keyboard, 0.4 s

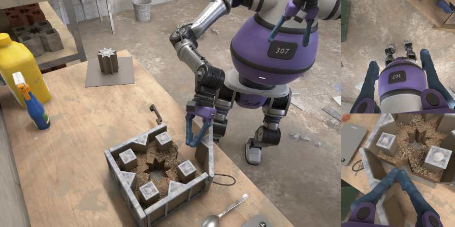R 90 593 432, -22 74 -63, -69 34 64, 0. L 420 398 734, 0 100 0, -98 0 20, 100. Camera 1570, 3 73 68, 100 -4 0

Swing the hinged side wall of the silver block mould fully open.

R> d57 r1 w27
